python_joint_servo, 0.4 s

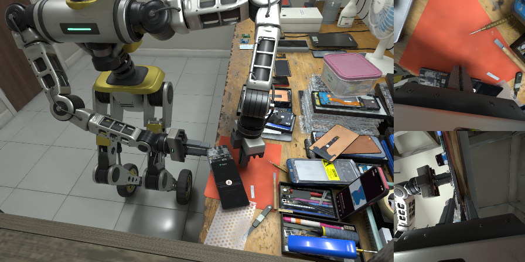R joints 31 -21 -98 53 -143 -18 -91, 231 376 757, 7 100 1, -1 1 -100, 24. L joints 37 102 -68 107 95 -56 117, 281 494 772, 3 -7 -100, 92 38 0, 5. Torso joints 340. Camera 751 473 1328, -72 -17 -68, -17 98 -6
right.servo_j([0.549, -0.358, -1.710, 0.920, -2.497, -0.317, -1.581])
right.gripper.move(0.024)
left.servo_j([0.648, 1.780, -1.195, 1.870, 1.656, -0.975, 2.048])
left.gripper.move(0.005)
torso.move(0.340)

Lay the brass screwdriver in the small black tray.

right.servo_j([0.548, -0.359, -1.712, 0.916, -2.498, -0.322, -1.580])
right.gripper.move(0.026)
left.servo_j([0.661, 1.827, -1.168, 1.864, 1.668, -1.022, 1.884])
left.gripper.move(0.010)
